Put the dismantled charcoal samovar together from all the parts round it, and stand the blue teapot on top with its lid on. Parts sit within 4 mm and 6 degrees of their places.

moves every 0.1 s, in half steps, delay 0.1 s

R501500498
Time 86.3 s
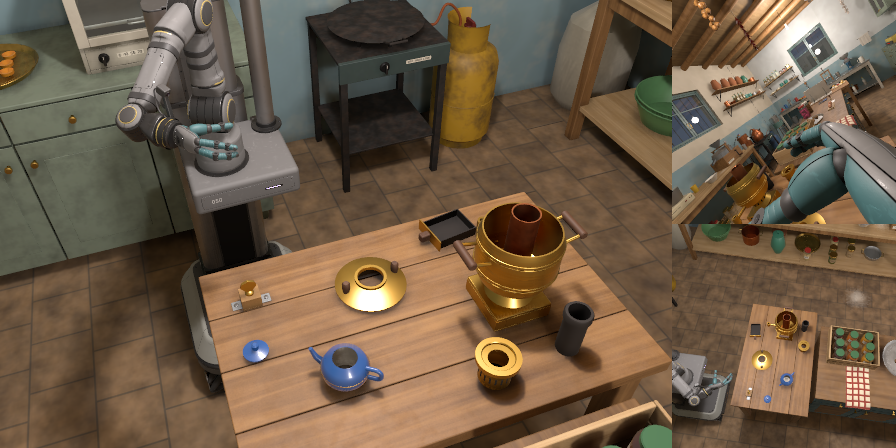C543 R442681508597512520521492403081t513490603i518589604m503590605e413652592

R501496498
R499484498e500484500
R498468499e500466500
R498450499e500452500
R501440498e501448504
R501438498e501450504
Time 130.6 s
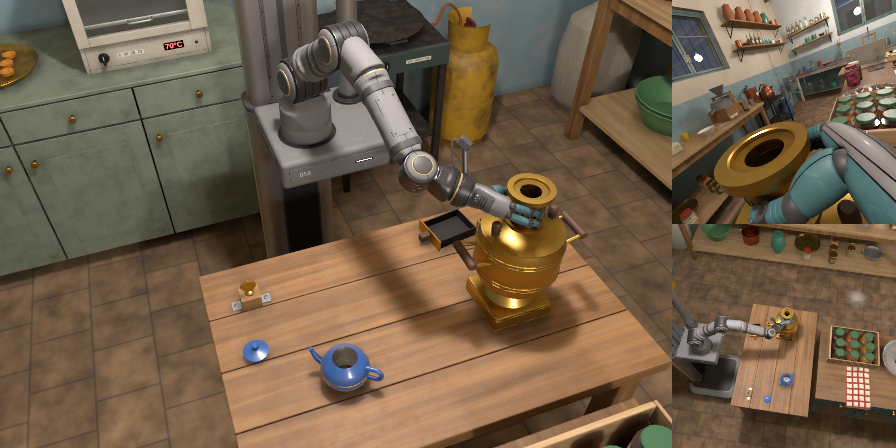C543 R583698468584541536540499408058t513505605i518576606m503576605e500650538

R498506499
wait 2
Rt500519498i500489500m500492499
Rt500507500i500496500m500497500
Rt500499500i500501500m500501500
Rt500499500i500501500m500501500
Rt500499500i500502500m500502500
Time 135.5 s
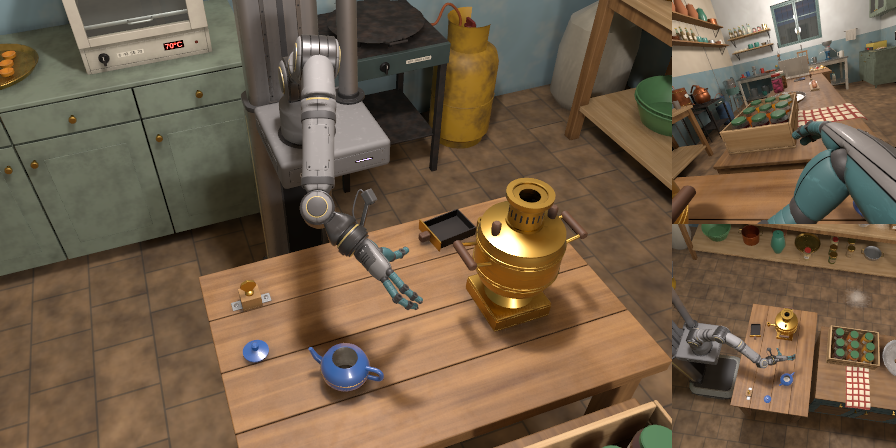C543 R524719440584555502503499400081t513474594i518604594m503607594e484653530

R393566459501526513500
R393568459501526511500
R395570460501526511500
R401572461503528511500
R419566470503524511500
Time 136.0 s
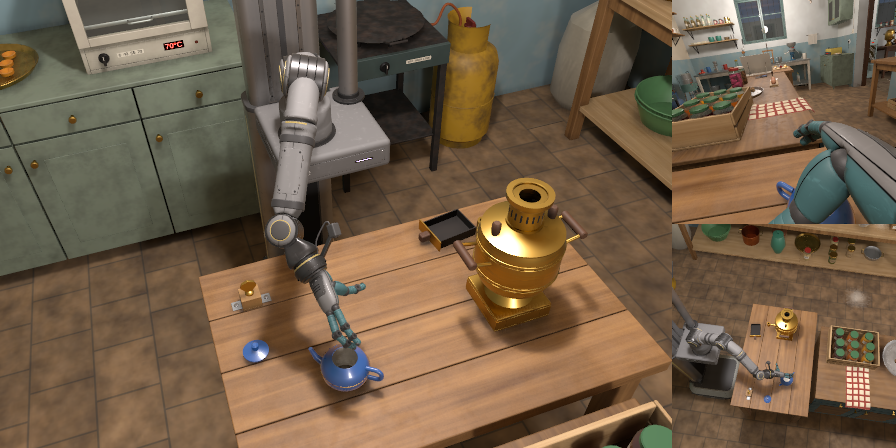C543 R500734430577562487483500401081t513472592i518606593m503607594e479663524

R438552477502518509500
R464532486501510504500
R483514493e503512497
R496502499
hold
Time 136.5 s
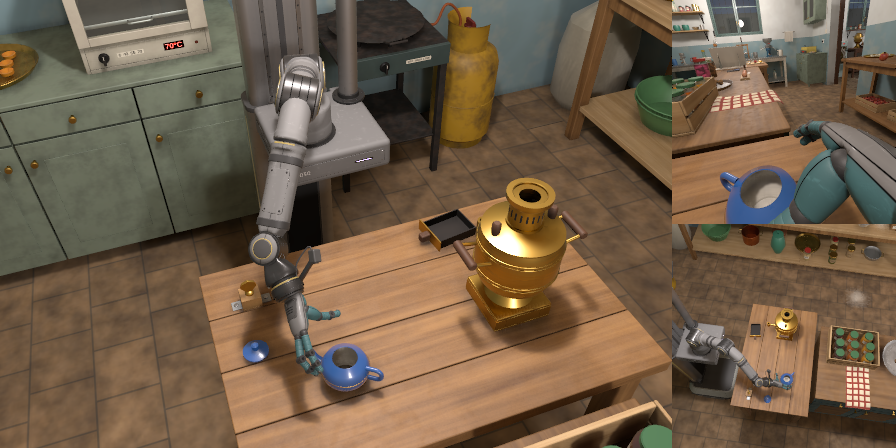C543 R489743426573566480473500404081t513472592i518606593m503607594e477668521

hold
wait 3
R502500501
hold
hold
hold
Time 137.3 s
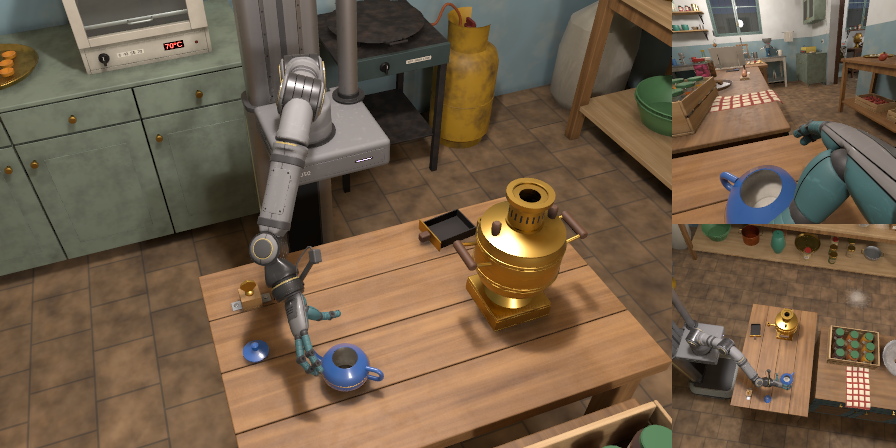C543 R490743426573566480473500404081t513472592i518606593m503607594e477668521

R505516497500502500500
R512534495500504500500
R518552494500504500500
R520556493500504500500
R519552492500504500500
R517546492
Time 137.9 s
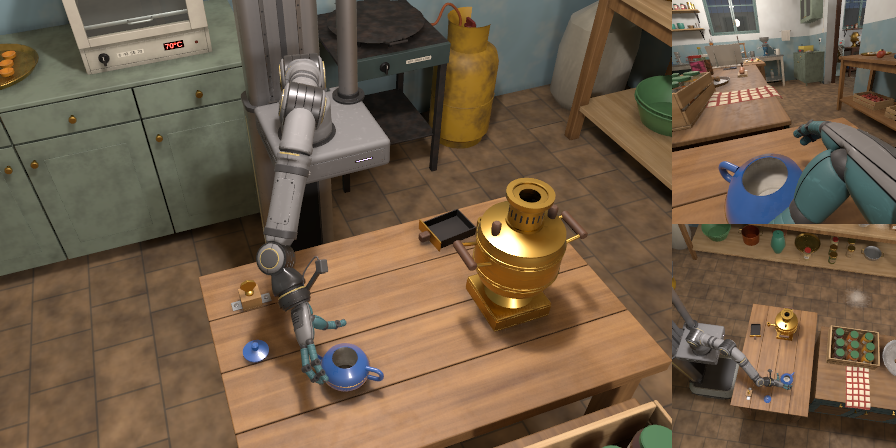C543 R493752425572566478471500404081t513472592i518606593m503607594e478675519

R516538496
R513532497
R509520498
hold
hold
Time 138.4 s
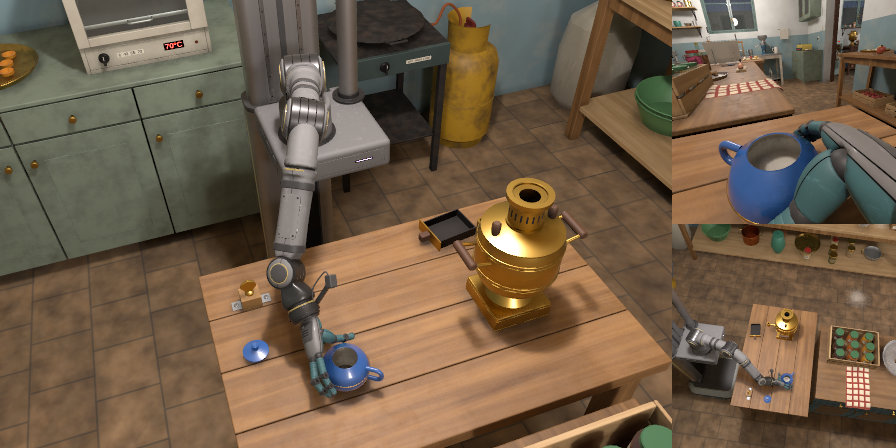C543 R496760424572566477470500405081t513472592i518606593m503607594e479680518

hold
Rt500503502i500497502m500498502
Rt500507505i500492506m500492506
Rt500512508i500488508m500489508
Ri500488508m500488508
Rt500507504i500488507m500488506
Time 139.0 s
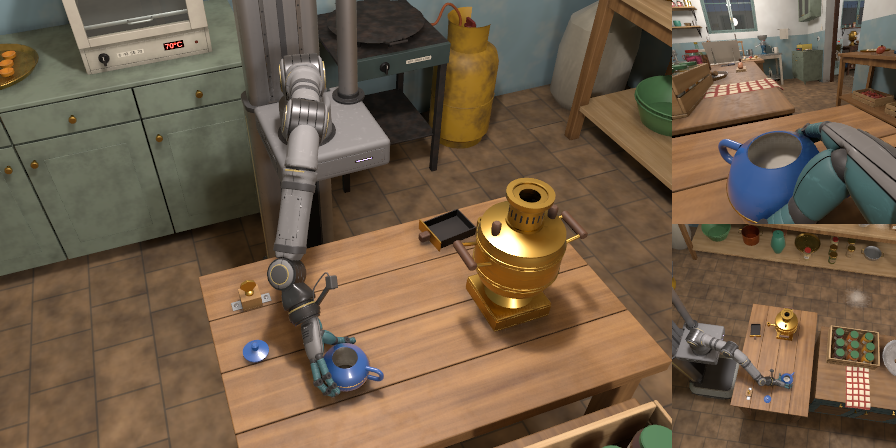C543 R496760423572566477470500405081t513481599i518597600m503597601e479680518

Rt500497499i500500499m500488504
Rt500491494m500488502
Rt500500499i499492503m500501500
Rt500505502i500490505m500502500
Rt500510504i500490505
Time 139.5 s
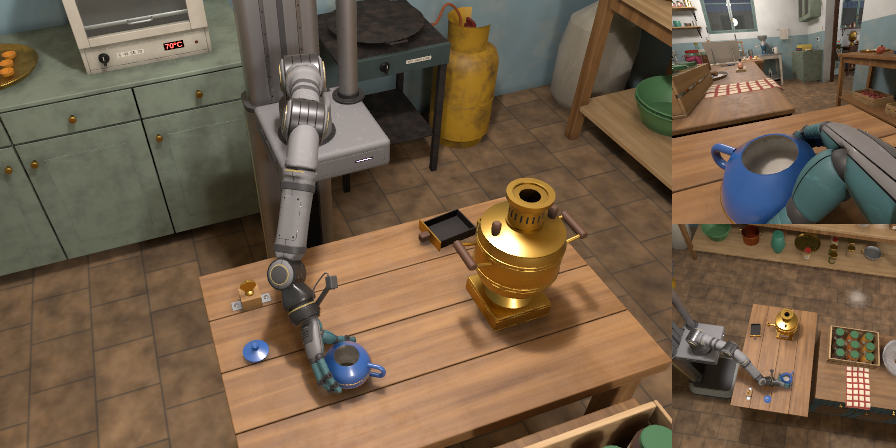C543 R496760423572566477470500405081t513480598i518591603m503589605e479680518

Ri500491504m500498501
Rt500503501m500497501
hold
hold
Rt501502501
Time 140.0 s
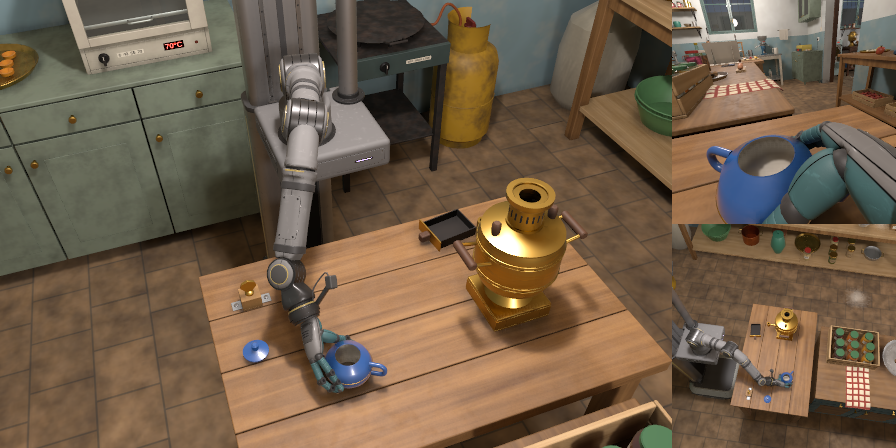C543 R495759423572566477470500405081t512483600i519589604m503587606e479680518

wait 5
Rt500501501i499497501
Rt499500500i500501500
Rt500499499m500501500
Rt500499499i500501500m500502500
Rt500498499i500502499m500503499
Rt499497499i500503499m500504499
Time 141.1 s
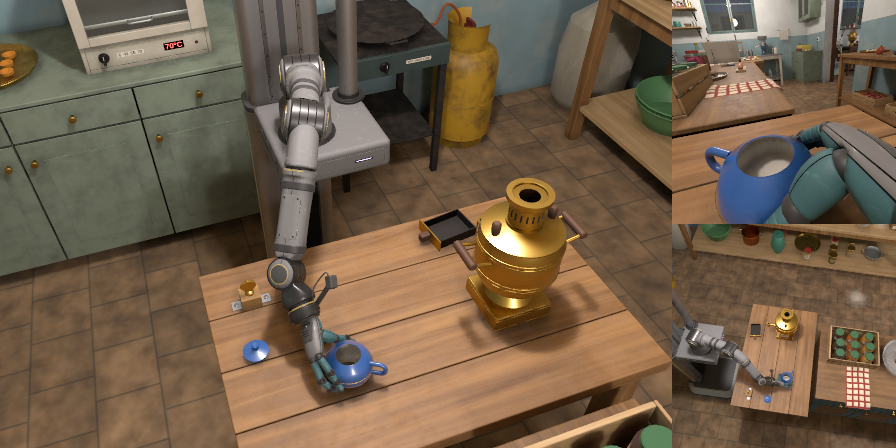C543 R496760424572566477470500405081t513481598i519591604m503588606e479680518

Rt501492494i499510493m500512493
Rt500487487i499515489m500513491
Rt498490488i499512491m500511492
Rt498495492m500509494
Rt500499499
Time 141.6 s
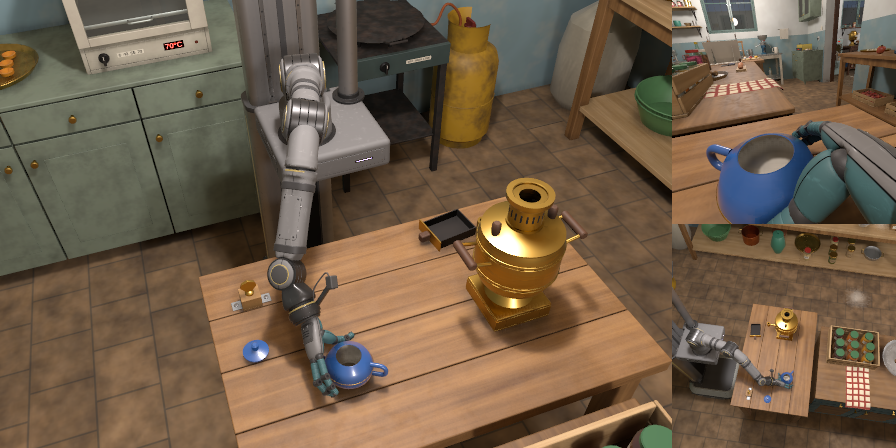C543 R496760424572566477470500405081t511469588i518605594m503603596e479680518

Rt502501502
R496490501t502503504
R489474503
R482454506
R475434508t500501501
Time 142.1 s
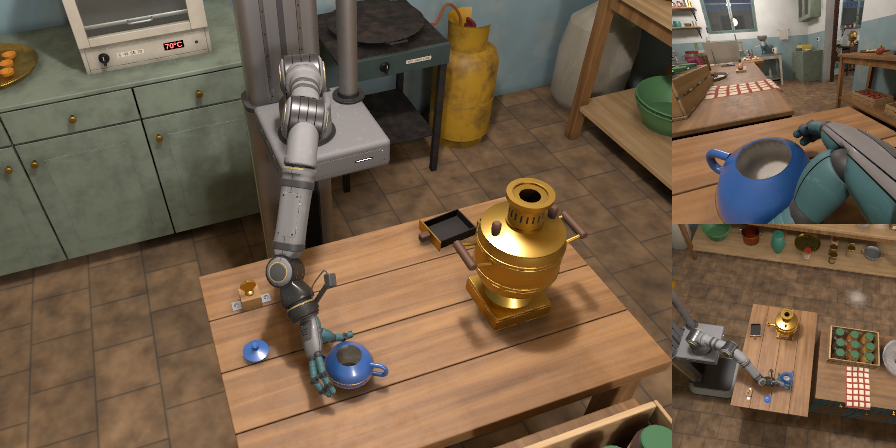C543 R494756424572566477470500405081t513472592i518606593m503606594e479677519

R475428508
R478432507
R484452504
R491474502
hold
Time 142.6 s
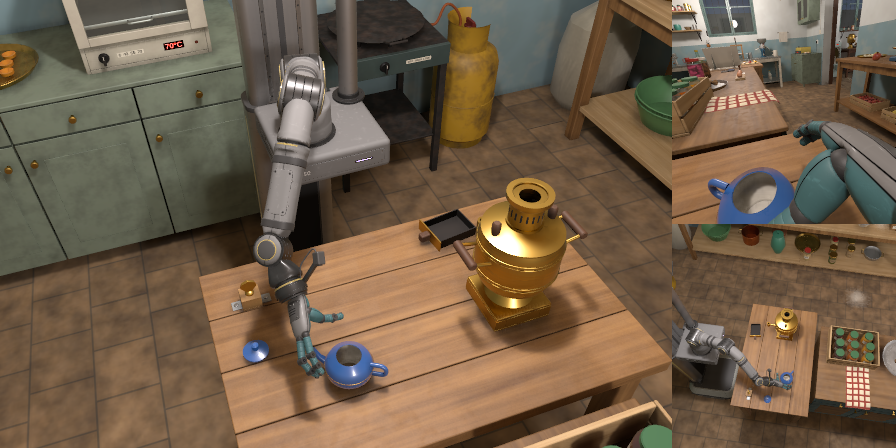C543 R490743425572566477470500405081t513472592i518606593m503606594e478667522

hold
hold
R504498501500494500500
R508496502500490500500
R507498504500486500500
R507500504500488500500
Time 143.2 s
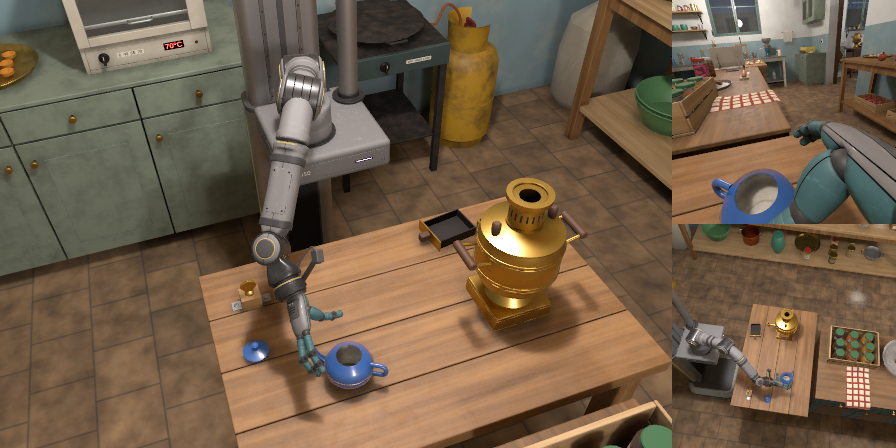C543 R491743426573566481474500403081t513472592i518606593m503606594e477668521

hold
R504500501500496500500
hold
hold
hold
R507524498
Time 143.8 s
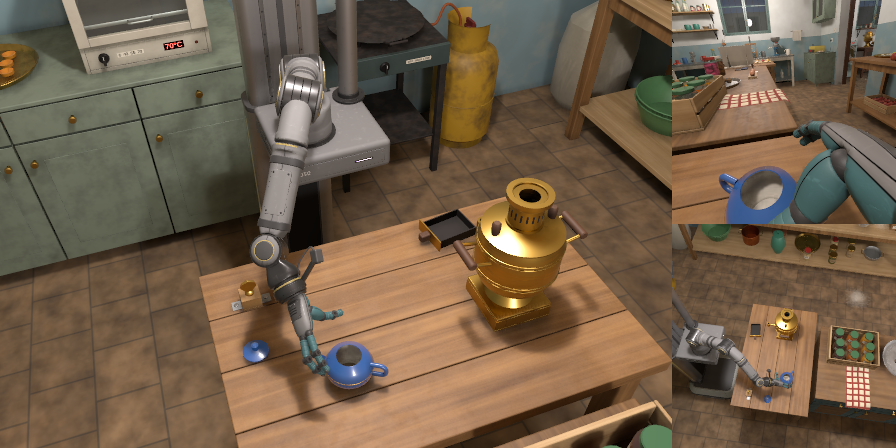C543 R492743426574566484478500402081t513472592i518606593m503606594e477669521

R516548496
R522568493
R522568493
R522558495
R518546496
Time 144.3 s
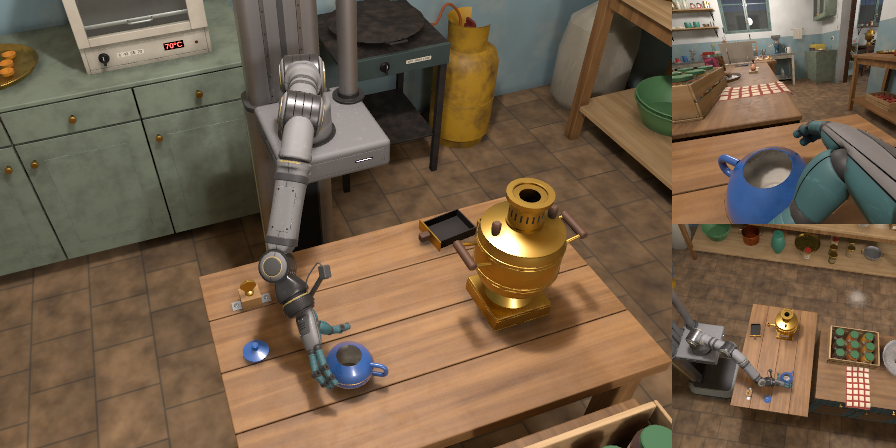C543 R496756425574566484478500402081t513472592i518606593m503606594e477678518

R511528497
hold
R500502500
hold
hold
Rt500502502i500498502m500497502
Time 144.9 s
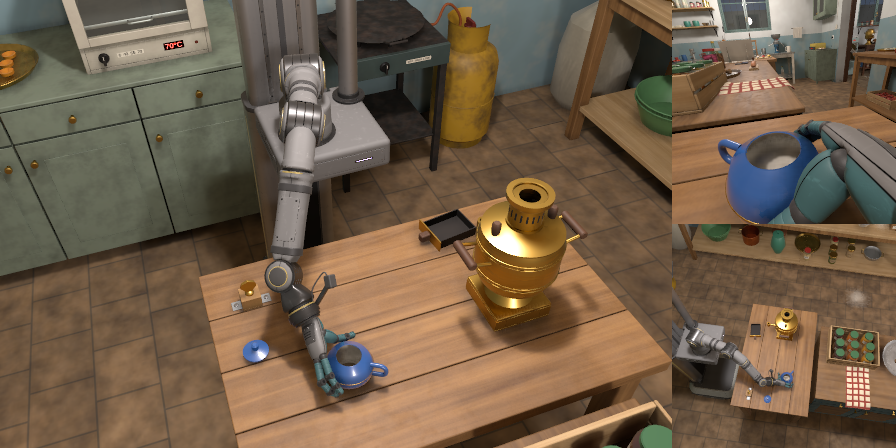C543 R497759425574566483478500402081t513472592i518606593m503606594e477681518

Rt500507505i500492506m500492506
Rt500511507i500488508m500488508
Rt500510506i500487508m500488507
Ri500487507m500488506
Rt500498500i500500499m500488504
Rt500491494i500501499m500489502
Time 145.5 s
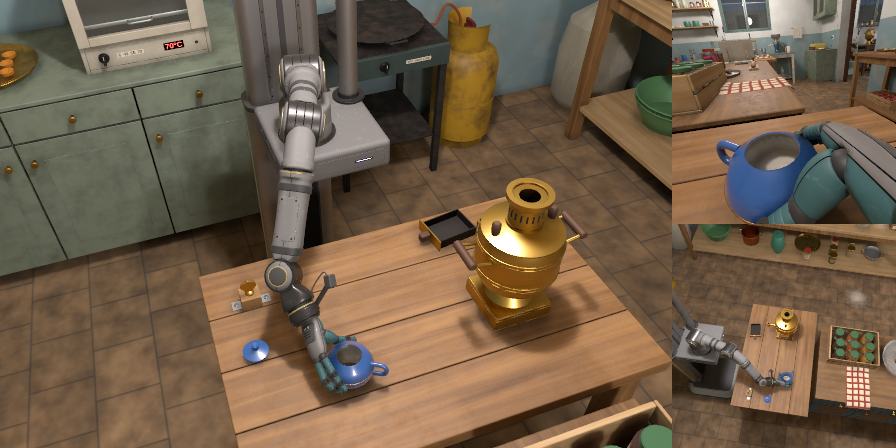C543 R497759425574566483478500402081t513482599i518595602m503590604e477681518

Rt500501500i499493503m500501500
Rt500507502i500491504m500504499
Rt500511504i500490504m500504499
R500500500t500504501m501500500
Ri499493502m500498501
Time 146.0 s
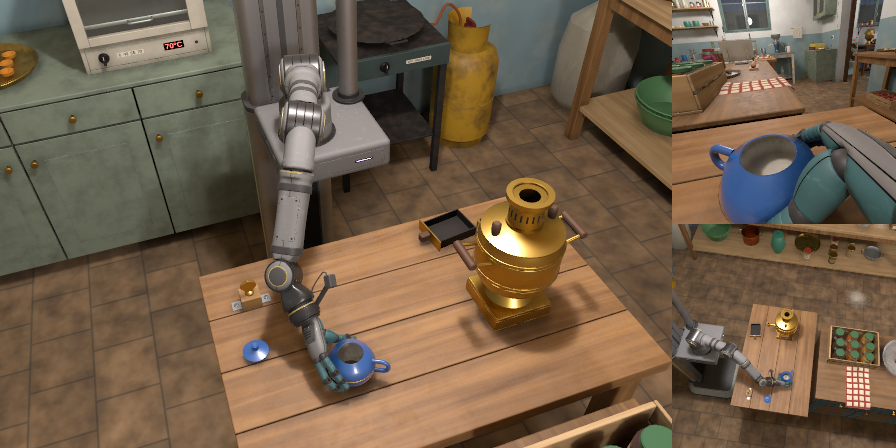C543 R497759425574566483478500402081t513484599i518590604m503590604e477681518

hold
Rt500501501i499494502m500497501
Rt500504502i499494502m500496500
hold
hold
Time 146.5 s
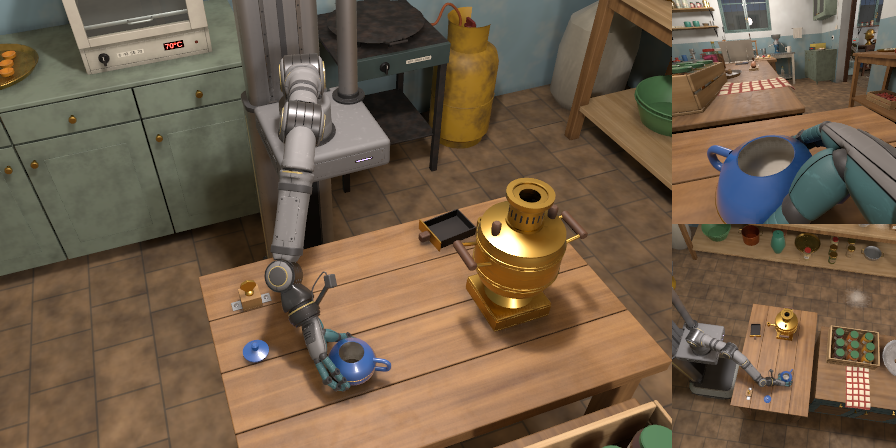C543 R497759425574566483478500402081t513483599i518588605m503585605e477681518

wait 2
Rt499505502i499492502
hold
Rt499507503i499490503m500498501
hold
Rt499508502i499488503
Rt499509502i499486503m500498500
R500498500
R501478498502498501500t500509502i499485503m500496500
R502450499500496500500e511468507
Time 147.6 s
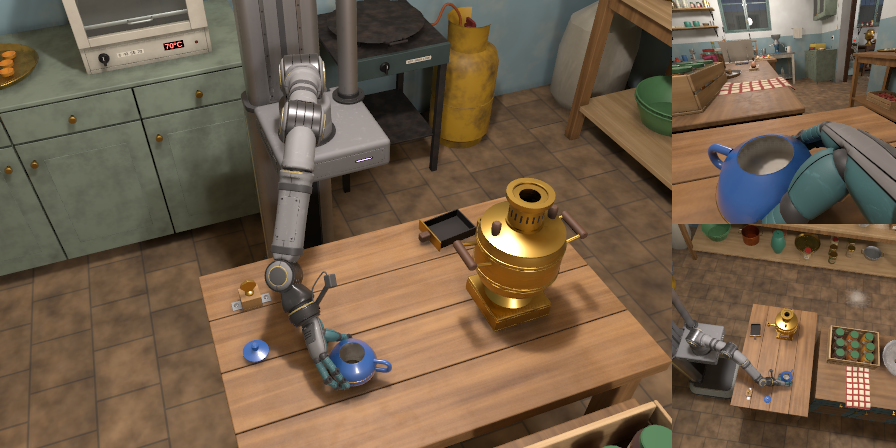C543 R497759425574566484478500402081t513487601i518588604m503585606e477681518

R514416502500492500500t500510503i499484504m500494501
R525394509500488500500t500511503i499483504
R540384515500484500500
R549384519500482500500t501515503i499481504m501495500
R558388524501482498500
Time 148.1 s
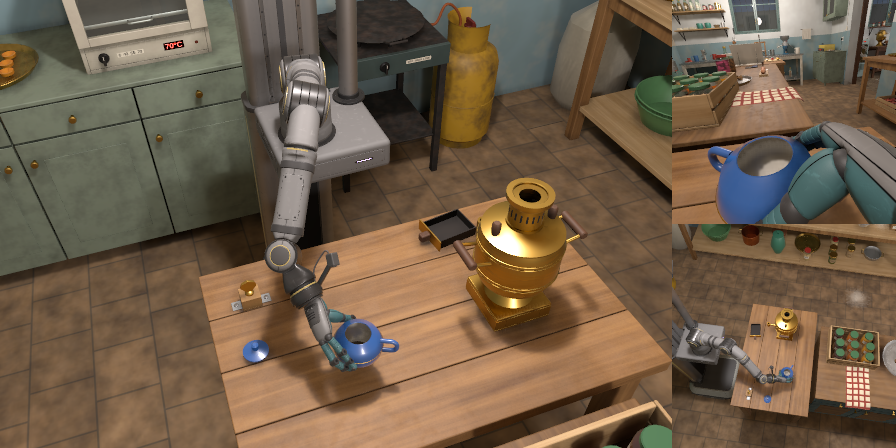C543 R502740426574566490486500401081t512486601i518588605m503583606e481666523

R563392527501482498500t501516503i499479504m501494500
R569396530500482500500
R572398531500484500500t501518503i499477504m501492500
R576402532500484500500
R578404535500482500500t500520503i499476503e530458537
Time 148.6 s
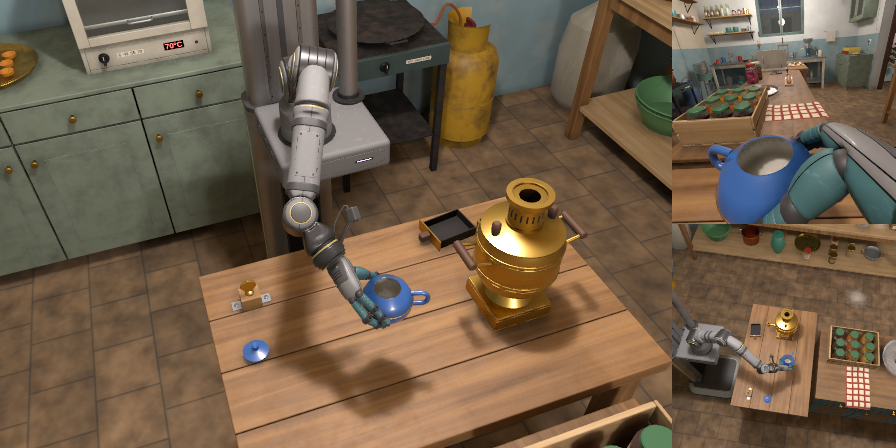C543 R517716433575566499499500400081t513487602i518588604m503584606e486653531

R582408536500482500500t500519503i499474504m500490500
R583410538500482500500t499519503i499472504m500488500
R587416539501482498500
R586418541501482498500t500521502i499470504m501487500
R590422542500482500500
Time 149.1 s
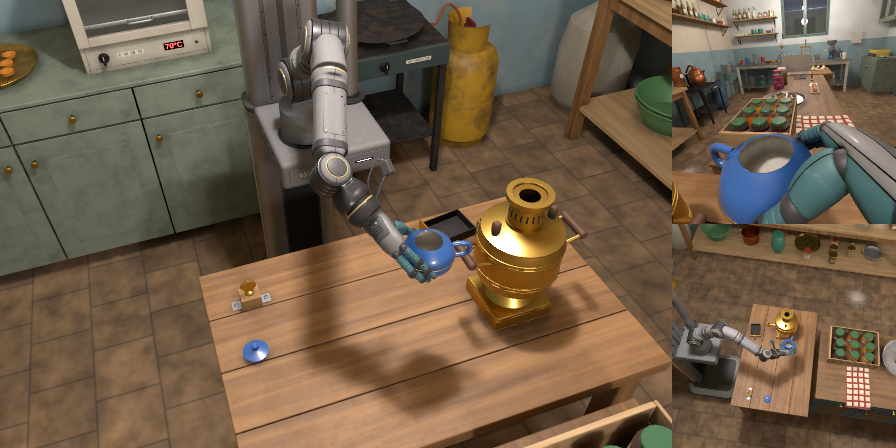C543 R536697442575566510513500401081t513488603i518590604m503585606e492645539

R592424545500484500500t500522503i499469504m501485501
R595428546500484500500t499521502i499470504
R597436546501482498500
R601444549501482498500
R605454550500482500500t498520502m500484500
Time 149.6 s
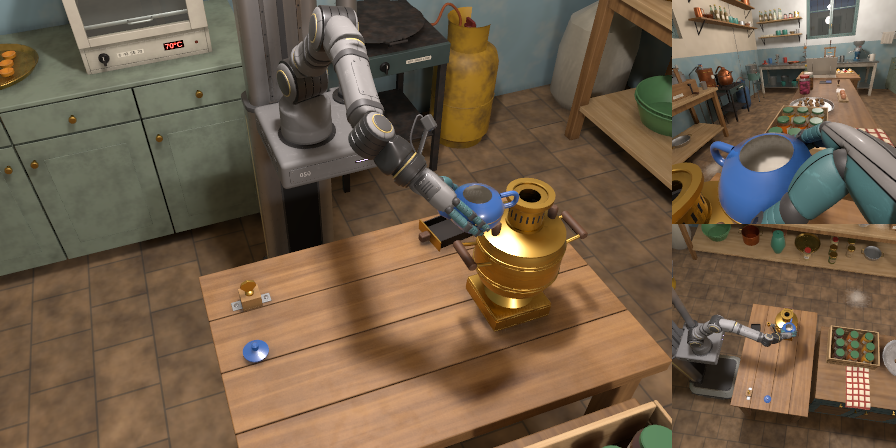C543 R557681453573566520526500403081t514489603i518591604m503586606e497643544

R607468555500484500500
R606482555500484500500
R589498548501486498500e535512509
R565508536501488498500e530512506
R536510520e518508503
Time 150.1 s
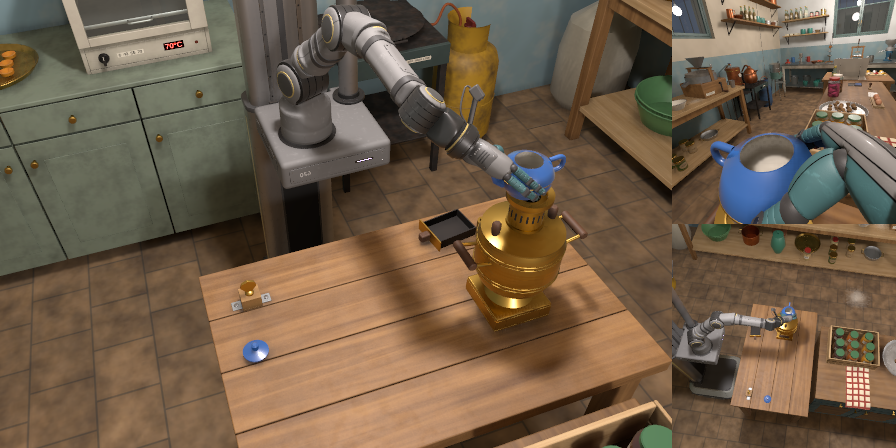C543 R580676465570566528537500407081t513489603i518591604m503586606e504645547

Rt498518502i499468504m501483500
hold
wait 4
R496498499
hold
hold
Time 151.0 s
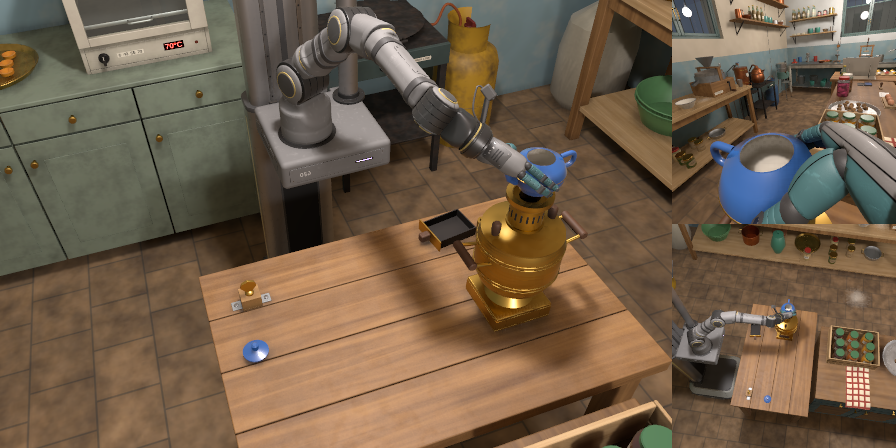C543 R583677467569565530539500408081t513489603i518590604m503586606e505645547

R493504502498500501500
R491512504495500503500
R493518504
R496520501
R498520499t498519502i499467504m500482500
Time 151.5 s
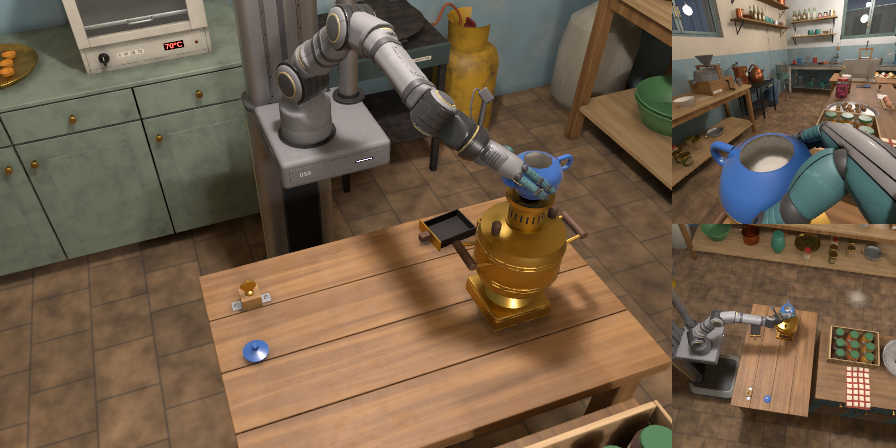C543 R582680467569567528539499408081t513489603i518590604m503586606e504644548

R496520499
R498512499
hold
R498500499
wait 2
Rt499514503i500475505m501487501
Rt499505501i500492502m500496500
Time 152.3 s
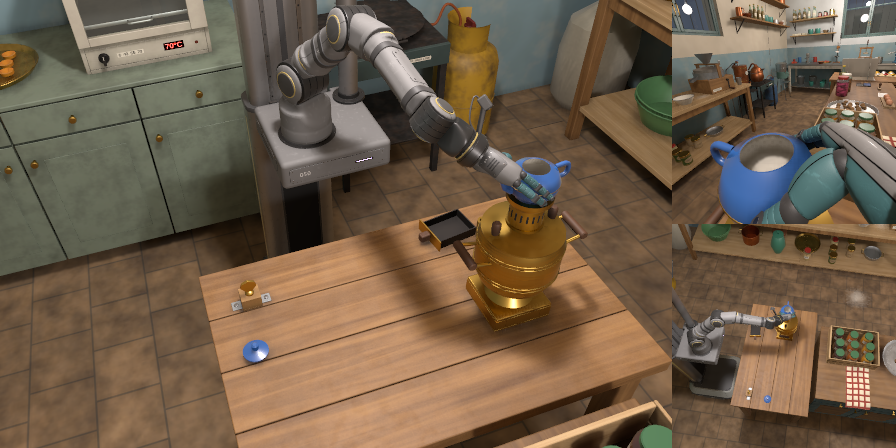C543 R582683467568567529539499408081t514488603i518591604m503586606e504644547

R498500499t499500500i499500500m500501500
Rt499500500i499501499m500502500
Rt499499499i500501499m500501499
Rt500498500i500501499m500502499
Rt500496499i500505497m500506497
Rt500490494i500510493m500512493
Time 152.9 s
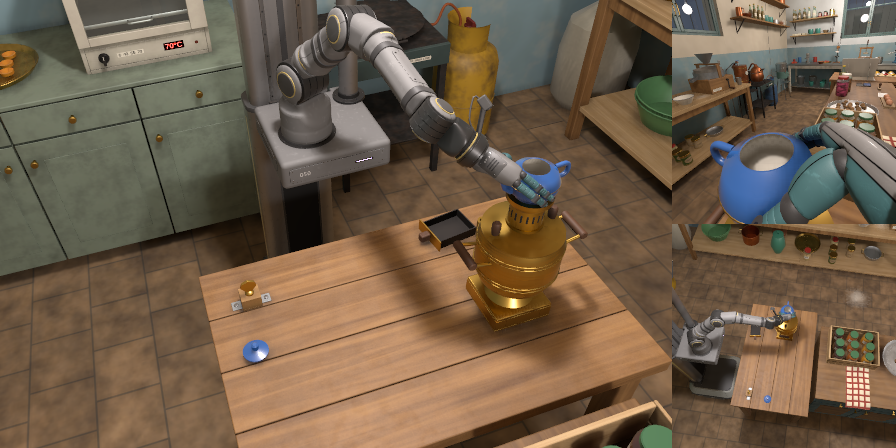C543 R582683467568567529539499408081t514485602i518594602m503590605e504644547

Rt499488491i500510493m500511493
Rt500493494i500505496
Rt499499498i500501500m500503498
Ri500498502
hold
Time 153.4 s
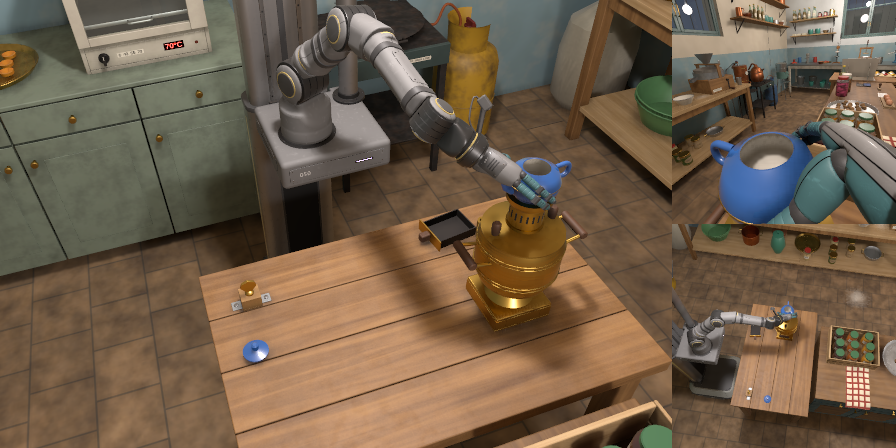C543 R582683467569567529539499408081t513476595i518603596m503602598e504644547

Rt500501501
R496496499
R491480496
R483458493
R472440488
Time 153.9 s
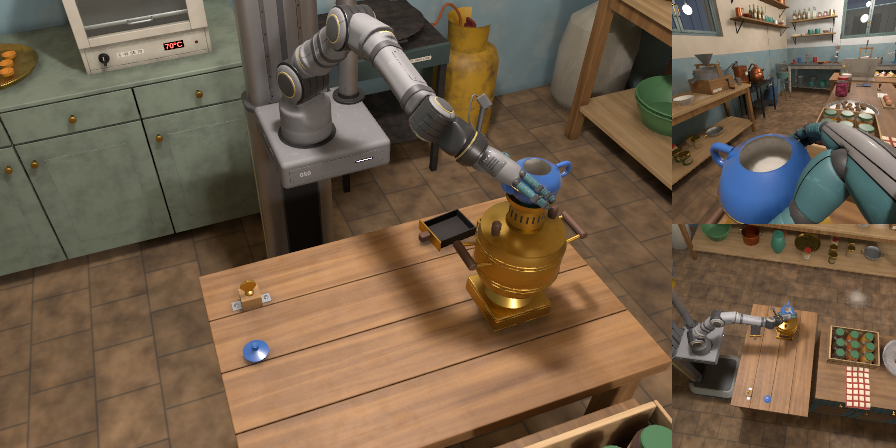C543 R581680467569567528539499408081t513477596i518601597m503602598e504644547

R464432486
R460434485
R462444486
R474464489
hold
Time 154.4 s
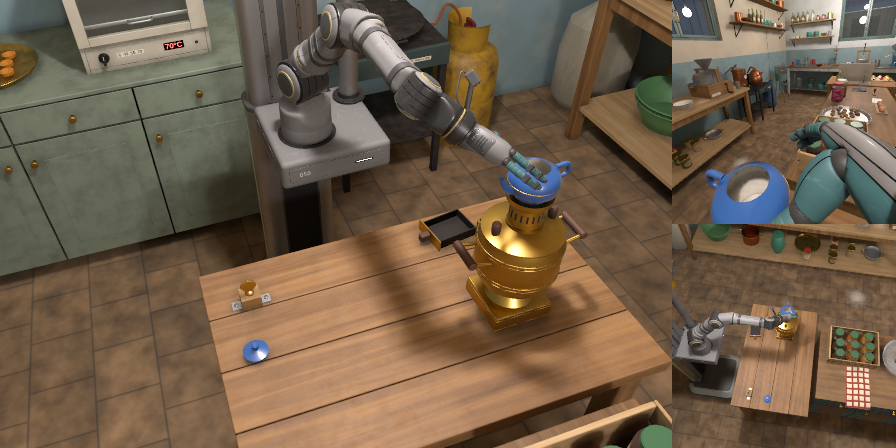C543 R573667464568567528539499408081t513477596i518601597m503602598e501643546

R496496499500500500500
hold
hold
hold
Rt500501501i499498501m500494502
Rt501505503i498495503m500474502
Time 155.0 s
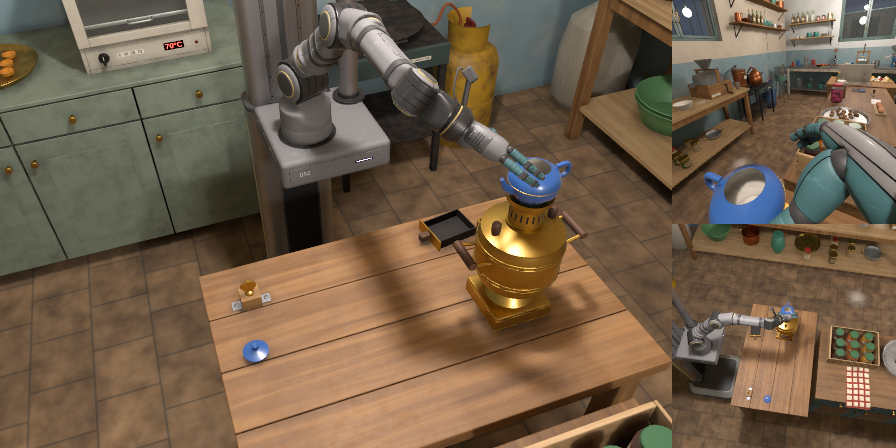C543 R573667464568567528539499408081t513477596i518601597m503601598e500643546

Rt502508505i496491505m501444485
Rt500510506i496490506m502444468
Rt500508504m502464467
hold
Rt499502501m500497492
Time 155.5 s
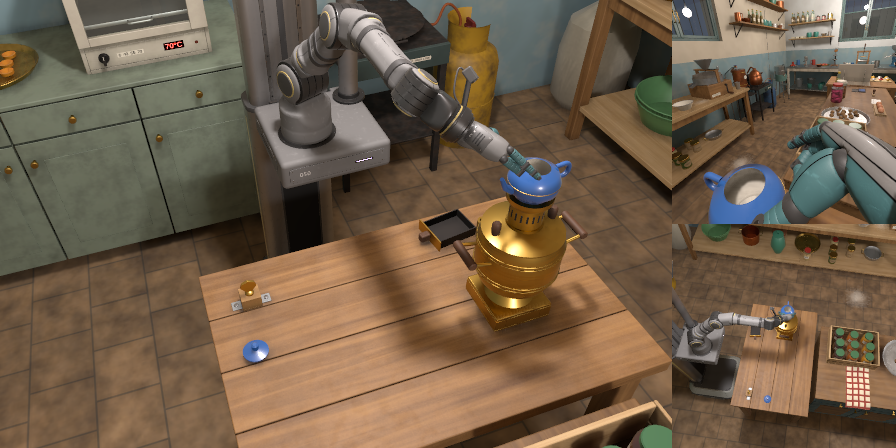C543 R573667464568567528539499408064t513488603i513590603m505539570e500643546

Rm500499495
Rm500499496
R493498496500502500500t500509502i500492502
R473498487500510500500t500512502i500486502
R445498475500520500500t500512501i500484501
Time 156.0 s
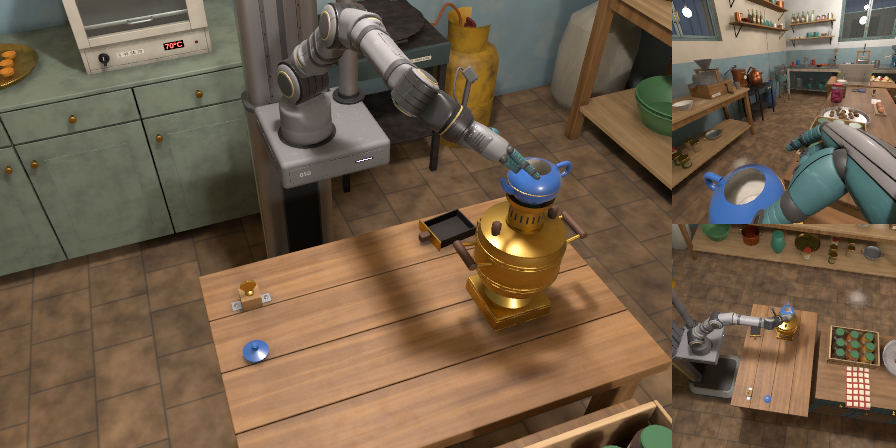C543 R573667463569567528539499408055t513493604i513585605m505537563e500642547

R414498467500532500500t500511500i500488500
R392498463500538500500t500509500i500490500
R379500464499542502500t500510500i500489500
R375502465499544502500t500511500i500495500
R376506469499544502500i500495500
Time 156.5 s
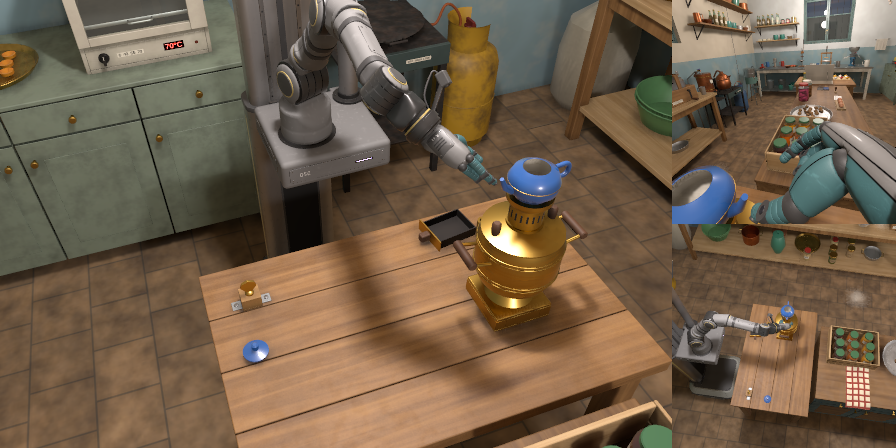C543 R552667455573567509514499401029t513509605i513565606m505536562e493635553

R375508471501544502500t500502499i500495499
R376512476501544502500t501512497i502482496m500500498
R376514478502544501500t500502500i500499500m500501500e483484526
R377520480500544500500t500510499i500492499m500500499e486488523
R378524482500544500500t499497501i498508502m500500501
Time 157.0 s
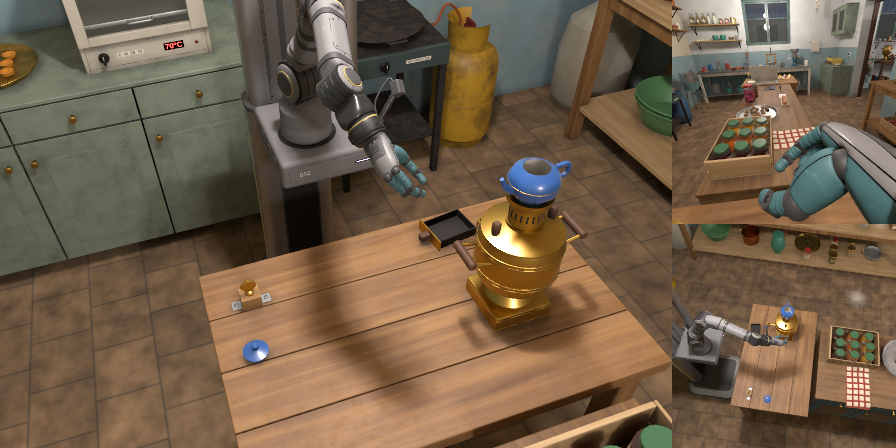C543 R524669448572568484479499402014t513520604i514555604m505537562e488631560

R378530484499544502500
R380534485501544502500
R381542487501544502500i500503500
R385550488502544501500
R389556491500544500500
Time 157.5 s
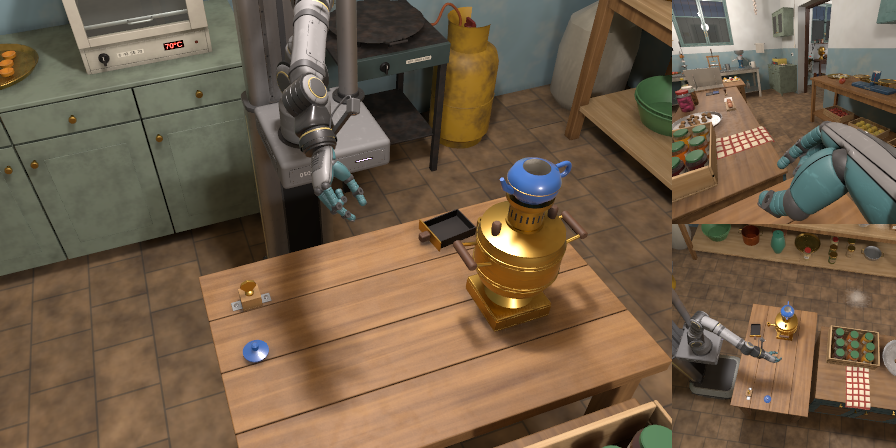C543 R497677444562568462448499415018t512518604i513561606m505537562e485630561

R392564494500544500500
R398572496501544502500
R402580497501544502500
R409588499501544502500
R417598503502544501500e465514460
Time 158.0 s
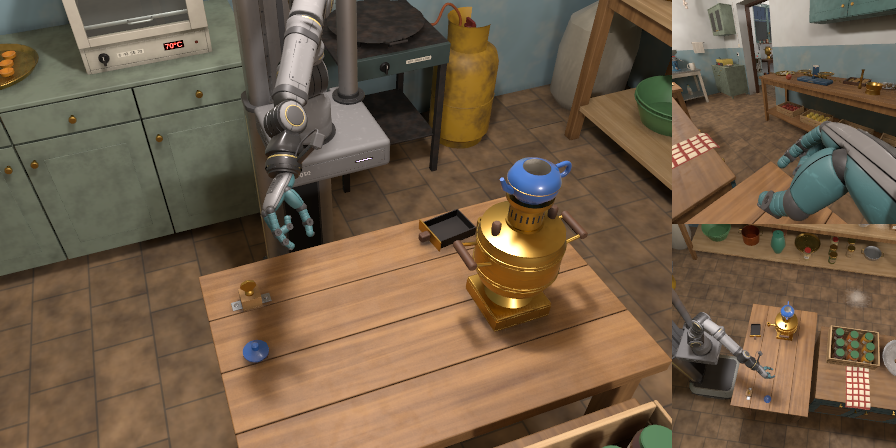C543 R473692442546569443422499437019t512518604i513561605m505537562e484632556

R426604505502544501500
R434608505500544500500
R447612507500544500500
R454616509500544500500
R462620511500544500500
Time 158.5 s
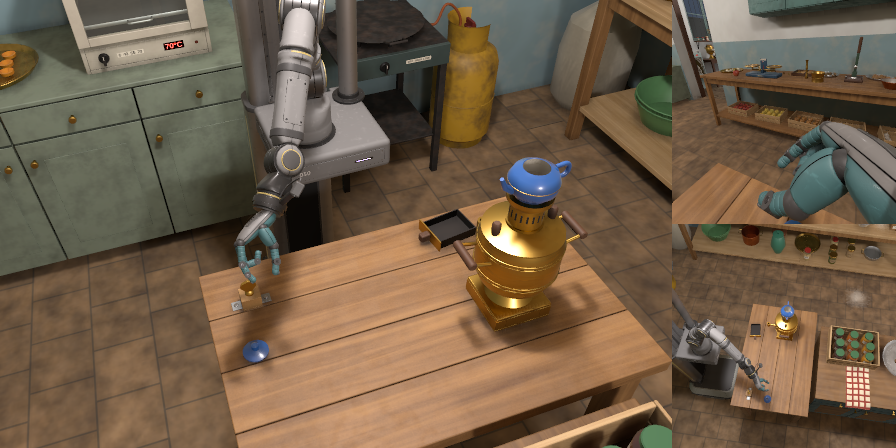C543 R457716443524569432406500467019t512518604i513561605m505537562e481638544

R470622511502544501500
R479624511502544501500
R487618511502542501500
R491602510500536500500
R494576509500526500500
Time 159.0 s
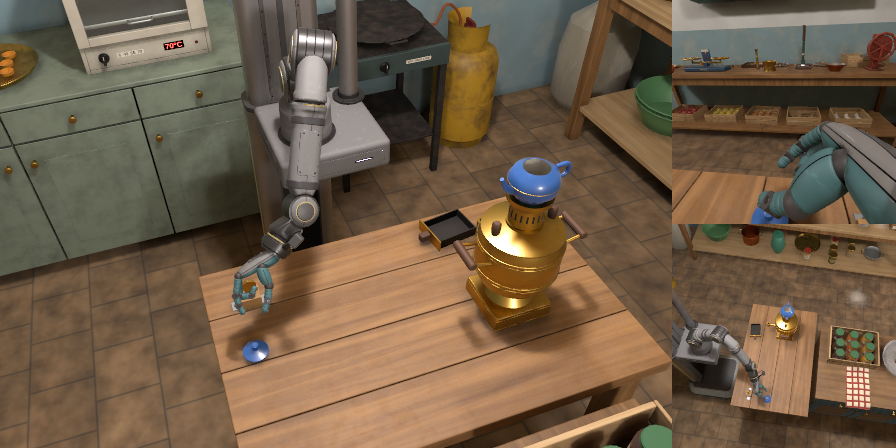C543 R451743445500570428400500499019t512518604i513561605m505537562e486655529

R497542505500516500500
R499518502
hold
hold
hold
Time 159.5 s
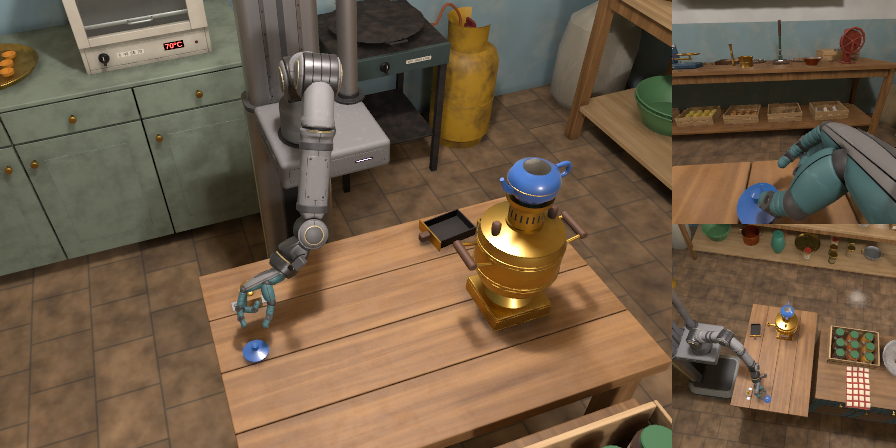C543 R450751446493570428400500509019t512518604i513561605m505537562e487659527

hold
hold
R500498500
R502498501
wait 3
R498514491
R496528484
R494540476
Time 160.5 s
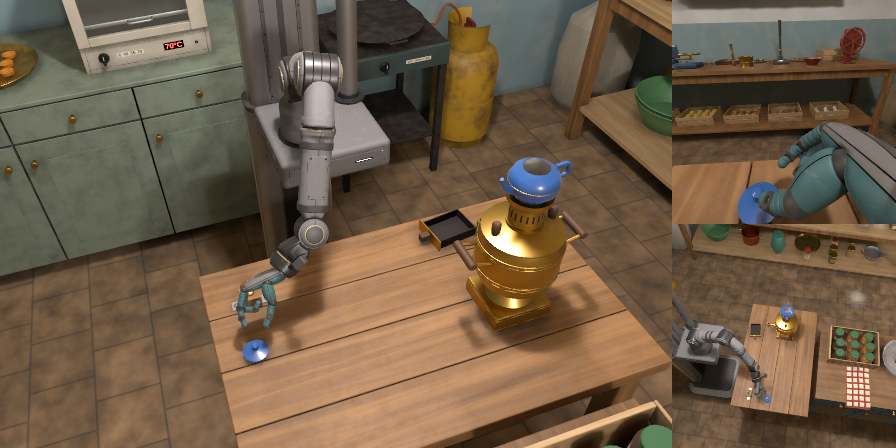C543 R451752445493570428400500509019t512518604i513561605m505537562e487661526

R495542474
R496536476500498500500
R497528479
R499516487
R500508494
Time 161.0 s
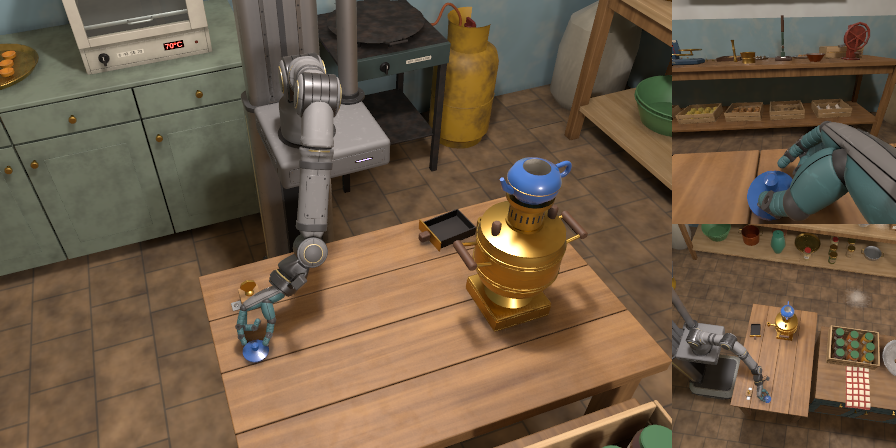C543 R450760440494570429400500508019t512518604i513561605m505537562e486669522

hold
hold
Rt500503500i500497500
Rt500509500i500491500
Rt500512500i500488500
Rt500504499i500497499
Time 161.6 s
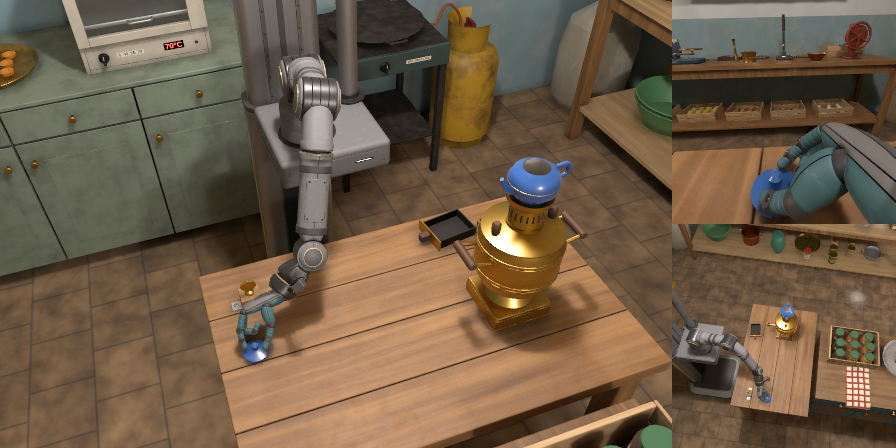C543 R450761439494570428400500508012t512522605i513557606m505537562e486670522

Rt501508498i501492498m500500498
Rt501500500i500498500m499500500
Rt501505499i501493499m500500499
Rt501509498i502490497m500500498
Rt501512496i502488496
